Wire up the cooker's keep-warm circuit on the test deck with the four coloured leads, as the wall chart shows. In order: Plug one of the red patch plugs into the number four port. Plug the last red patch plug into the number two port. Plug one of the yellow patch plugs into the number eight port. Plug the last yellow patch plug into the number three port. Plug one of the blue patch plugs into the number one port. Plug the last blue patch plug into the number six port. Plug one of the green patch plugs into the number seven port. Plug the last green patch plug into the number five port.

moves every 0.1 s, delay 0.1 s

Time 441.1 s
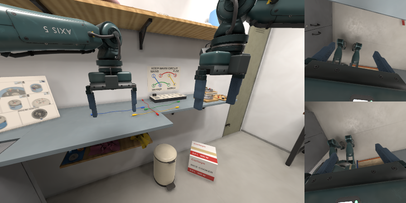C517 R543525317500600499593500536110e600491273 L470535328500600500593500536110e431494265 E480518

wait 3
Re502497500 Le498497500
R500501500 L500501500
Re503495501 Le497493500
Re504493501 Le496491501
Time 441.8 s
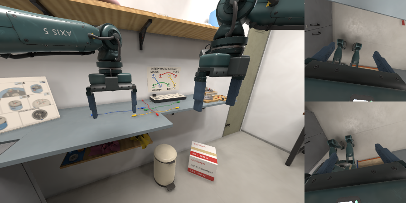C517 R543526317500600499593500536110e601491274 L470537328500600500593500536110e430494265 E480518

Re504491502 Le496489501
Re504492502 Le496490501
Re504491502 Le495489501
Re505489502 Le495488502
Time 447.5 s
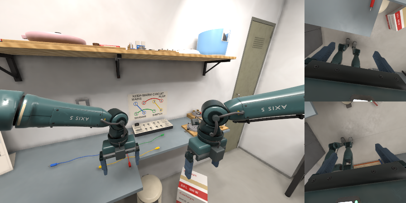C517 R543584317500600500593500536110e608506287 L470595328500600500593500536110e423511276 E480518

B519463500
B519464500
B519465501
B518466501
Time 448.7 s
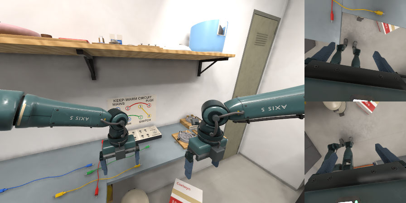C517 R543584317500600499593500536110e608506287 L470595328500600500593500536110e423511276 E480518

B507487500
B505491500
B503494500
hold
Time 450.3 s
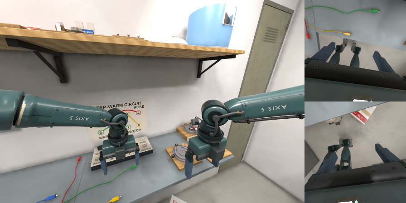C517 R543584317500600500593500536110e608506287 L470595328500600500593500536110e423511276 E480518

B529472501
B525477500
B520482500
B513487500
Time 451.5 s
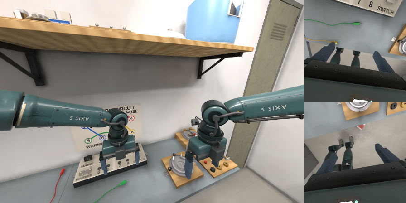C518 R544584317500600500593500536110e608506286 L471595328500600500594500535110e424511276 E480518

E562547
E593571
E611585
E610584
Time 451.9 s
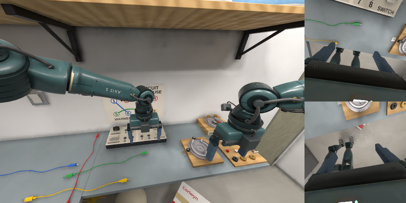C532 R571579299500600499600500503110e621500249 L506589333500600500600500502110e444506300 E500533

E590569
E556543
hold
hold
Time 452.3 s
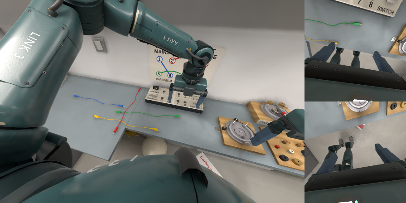C546 R589574277500600499596500472110e622495213 L537584329500600500596500472110e469501317 E517547

hold
hold
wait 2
L484501498496500501460
L466502497492500503460
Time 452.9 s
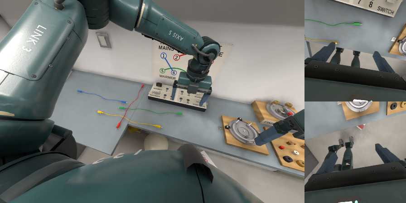C546 R590574276500600500596500471110e622495212 L538584329500600499596500470110e467501318 E518547

L450504497489500503460
L441506496488499504460e453503509
L439508495487499504460e453504506
L439509494487500504460e450514507
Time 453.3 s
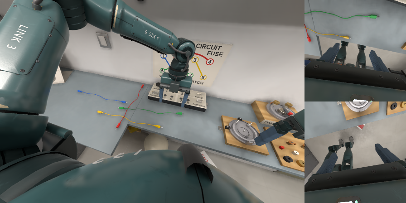C546 R590574276500600499596500471110e622495212 L515586327495598483596499471078e447502321 E518547

L439511495487500504460e448524507
L439513496488500505463e448529504
L439516496488500505500e451532500
L441519496488500505500e455532496
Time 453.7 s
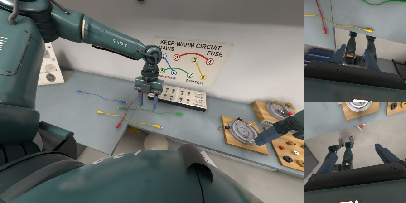C546 R590574276500600500596500471110e622495212 L488592325490593464596499472044e424514322 E518547

L443522496487500505500e460531493
L445525496487500504500e467531492
L452530497488500504500e477530494
L462533497489500505500e487529497
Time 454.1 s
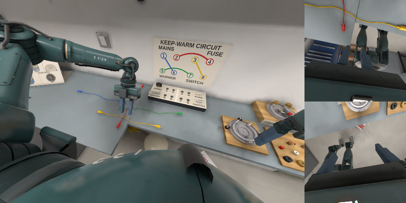C546 R590574276500600500596500471110e622495212 L463602322486583447596499472029e409528319 E518547

L477529498490500504500e497525501
L490521499492500503500e505516504
L498511499
hold
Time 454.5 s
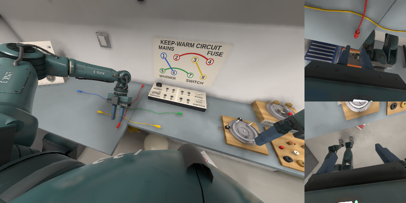C546 R590574276500600499596500471110e622495212 L454613321482574435596500473029e409536320 E518547

hold
hold
L499509500500500500493
L498518500
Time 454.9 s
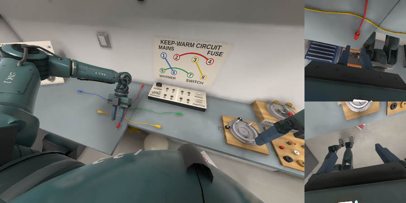C546 R590573276500600500596500471110e622495212 L454615321482574436596500472023e410536320 E518547

L498522499
L499521499
L499517500e501513500
L499512500500501500500e501512500
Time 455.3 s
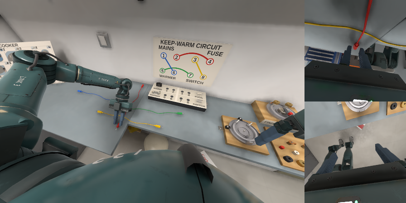C546 R590573276500600500596500471110e622495212 L453624321481574436596500472022e411542321 E518547

Le499506499
L500503500
hold
hold
L500503500501500500477
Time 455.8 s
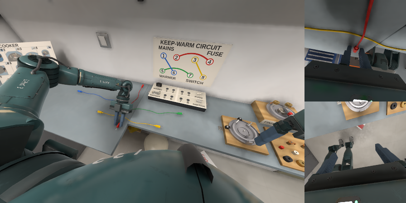C546 R590574276500600500596500471110e622495212 L453624321481574435596500472022e411543321 E518547

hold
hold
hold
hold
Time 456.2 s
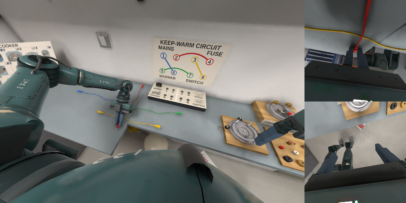C546 R590574276500600500596500471110e622495212 L454624321481574436596500472012e411543321 E518547

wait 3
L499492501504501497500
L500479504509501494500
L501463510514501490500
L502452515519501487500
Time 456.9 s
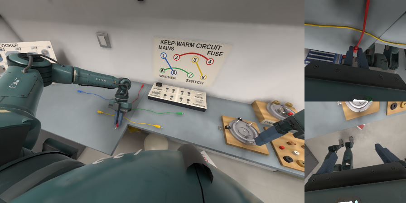C546 R590574276500600499596500471110e622495212 L454618322485581443595497470013e403538316 E518547

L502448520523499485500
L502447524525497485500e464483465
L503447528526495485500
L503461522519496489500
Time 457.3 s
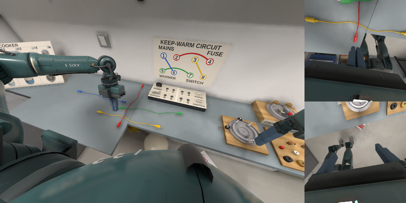C546 R590574276500600499596500471110e622495212 L454594332506597477594487470000e388531301 E518547

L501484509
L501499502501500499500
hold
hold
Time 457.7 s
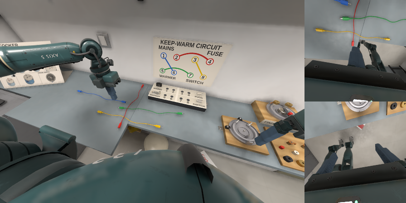C546 R590574276500600499596500471110e622495212 L455587336514599490594484470000e386531298 E518547

L501509490492499504530
L502519480484498508500
L502530476480497511500
L501538476478497512500
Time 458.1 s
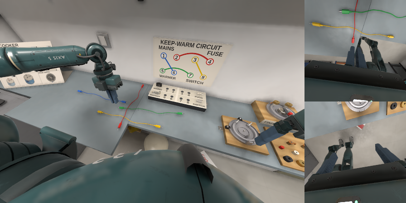C546 R590573276500600500596500471110e622495212 L455593331506596474596487475015e391531305 E518547

L500540480476497512500
L499537485477497512500e533511528
L500527491481497510500e530512523
L500517495486498508500
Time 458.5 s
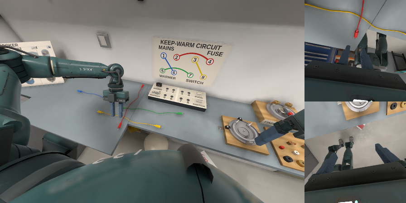C546 R590573276500600499596500471110e622495212 L456610322492581442598497482030e404536316 E518547

L499508497492499504500
L499502499
L500500500
hold
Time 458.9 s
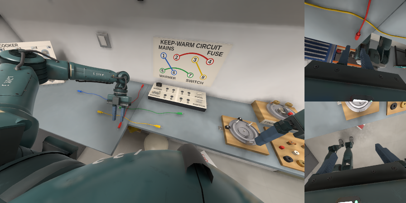C546 R590573276500600500596500471110e622495212 L456613322489574434599500484030e407539318 E518547

L500502500501500500493
L500509499
L499517498500501500500
L499522498
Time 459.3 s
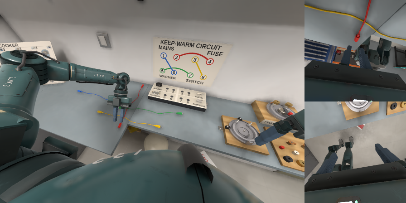C546 R590573276500600500596500471110e622495212 L456617321489574434599500483023e408540319 E518547

L500522499500501500500
L500518500
L500512500501501500500
L500506500
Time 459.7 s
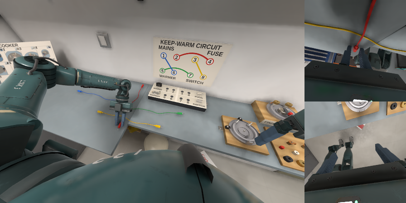C546 R590573276500600500596500471110e622495212 L455624321488574434598500482022e410544320 E518547

hold
L500504500500500500500
hold
L500504500500500500477
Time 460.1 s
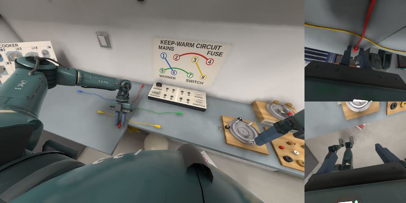C546 R590574276500600500596500471110e622495212 L455624321488574434598500482022e410544320 E518547

hold
L499504499501500500500
L499504499
hold
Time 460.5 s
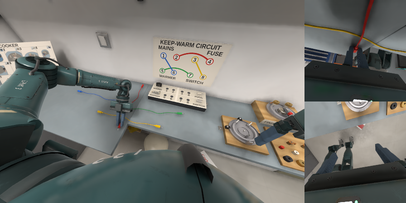C546 R590574276500600500596500471110e622495212 L456624321488574434598500481012e410544320 E518547

hold
L499492501505501498500
L499479503509502495500e482481491
L500462510515502491500
L501450516521501489500
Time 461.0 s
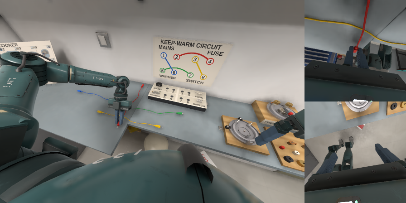C546 R590573276500600499596500471110e622495212 L455615323492584446598495479012e402537315 E518547

L501444522525499488500
L501444526527497488500
L501444530528495488500
L502444532527494488500
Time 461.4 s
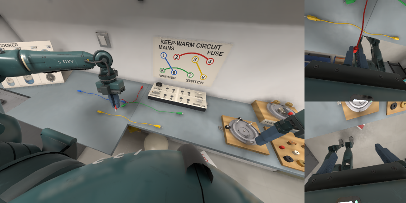C546 R590573276500600499596500471110e622495212 L456590334510598485597487479012e388530301 E518547

L502444533527494489500e485493478
L503444534527495492500
L504442533526496495500
L506442531525498499500
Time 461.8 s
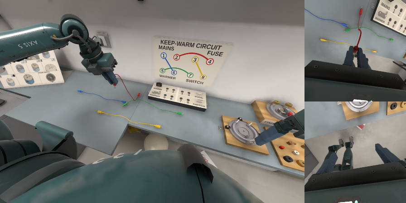C546 R590573276500600500596500471110e622495212 L456564349522594526597483480012e383528294 E518547

L512444525524503507500
L519449516523508515500
L531464500521512519500e526468520
L543480485519516519500e530467519
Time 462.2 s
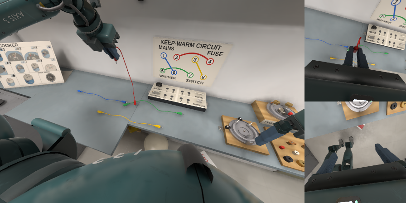C546 R590573276500600499596500471110e622495212 L465543355509583556594511468012e391517301 E518547

L551490475516518514500e529473518
L554495470513520507500e528479515
L556498467508522497500e520488511
L558499465503523488500e514497509
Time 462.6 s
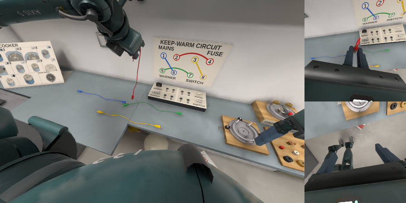C546 R590574276500600499596500471110e621495212 L489540343519571568579530446012e403507308 E518547

L558501464499522485500e513501510
L559503464497522484500e516503512
L560503464494521483500e520505515
L559504464490518483500e525507518
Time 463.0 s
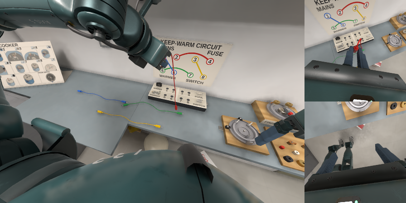C546 R590573276500600500596500471110e622495212 L516540328555564553562511422012e411507314 E518547

L559507466486516485500e533509520
L559509469484514487500e538513521
L559512477487510491500e546512520
L558517488493506497500e555507516
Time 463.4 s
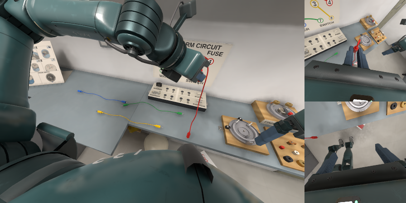C546 R590573276500600499596500471110e622495212 L542544314575560528544485412012e429511323 E518547

L552524509503501504500
L543529530511496509500
L529532545510491509500
L516534553506489506500
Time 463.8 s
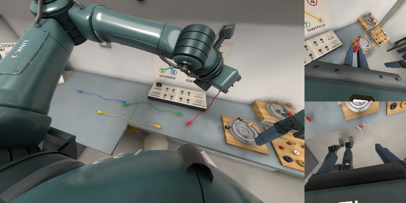C546 R590574276500600500596500471110e621495212 L561556324568564536549498413012e452513326 E518547

L504536557502488502500
L497538557500488500500
L493540554499488500500
L491543552499488500500
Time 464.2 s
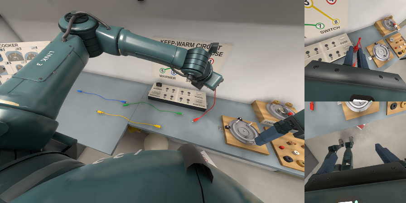C546 R590573276500600500596500471110e622495212 L561573347559565548563500422012e455523328 E518547

L492546549499488500500
L494547545499489500500
L497547541499489501500
L500546538499488501500
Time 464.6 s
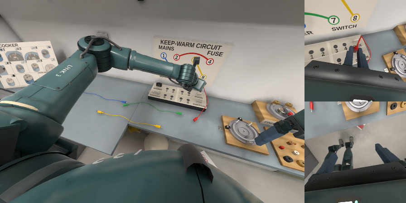C546 R590573276500600500596500471110e622495212 L559593367550566556575499433012e459536329 E518547

L503538532499489501500
L505529526500490501500
L506518520501492501500
L505510514501494500500
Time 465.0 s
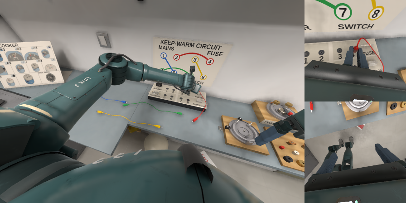C546 R590573276500600500596500471110e622495212 L562606378541567562583500445012e470545327 E518547

L502504508
hold
hold
hold
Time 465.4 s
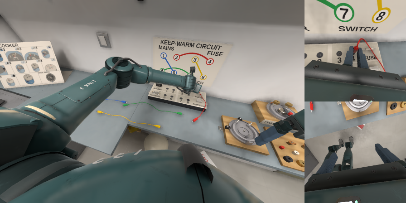C546 R590573276500600499596500471110e622495212 L562607380540566563585500447012e472547326 E518547

L498505502
L497508503
L498509502
L499508501
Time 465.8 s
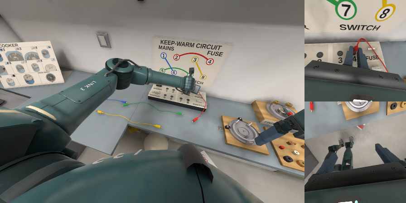C546 R590573276500600499596500471110e622495212 L561609381539567563585500447012e471548326 E518547

L500509500
L500509500
hold
hold
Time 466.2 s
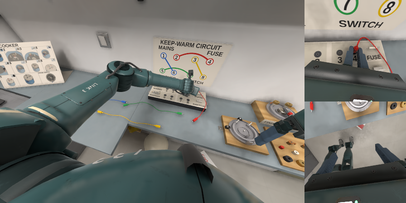C546 R590573276500600500596500471110e622495212 L562612381540566564585500447012e472550326 E518547

hold
L499510501
L499515501498500502500
L499516501
L499519501
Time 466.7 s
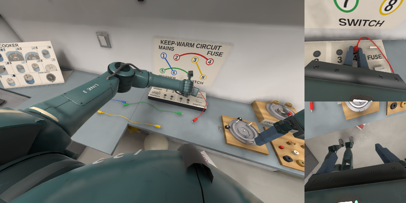C546 R590573276500600500596500471110e622495213 L562613382540566563584500447012e473551326 E518547

L499519501497499502500
hold
L499510500498500501500
L499504500499500501500
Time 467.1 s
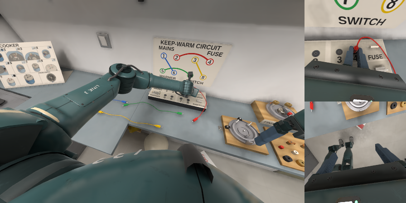C546 R590573276500600500596500471110e622495213 L562614382540566564585500447012e473552326 E518547

L499501500
L499499500
hold
L499498500500499500500
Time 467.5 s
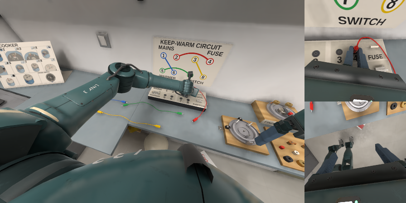C546 R590573276500600499596500471110e622495212 L562614381540566563585500447012e472551325 E518547

hold
hold
L499499500500500500517
L498498499
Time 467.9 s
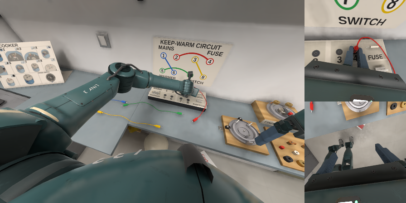C546 R590573276500600500596500471110e622495212 L562614381540566563585500447012e472551325 E518547

L494491492
L490483484
L486476478
L482471474
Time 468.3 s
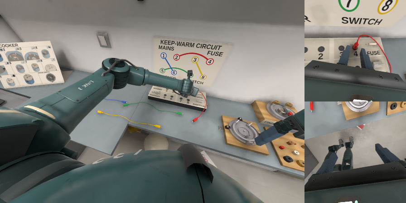C546 R590574276500600499596500471110e622495212 L558607375540566563585500447029e465546328 E518547

L477465471e472471508
L471460470
L461462476
L452468484
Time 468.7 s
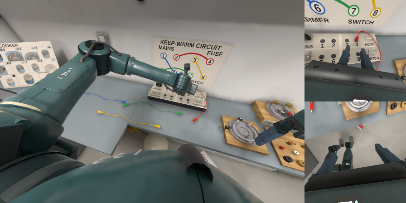C546 R590574276500600499596500471110e622495212 L545591363540566564585500447029e450533330 E518547

L445477491
L441485496
L439491499
L438496501
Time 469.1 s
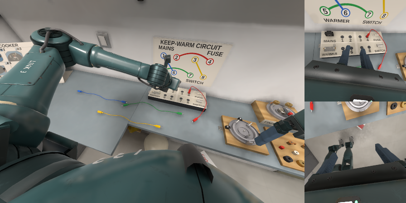C546 R590574276500600499596500471110e622495212 L519583360540566564585500447029e424528326 E518547

L438499502
L438501503
L442502503
L449503503e455505464
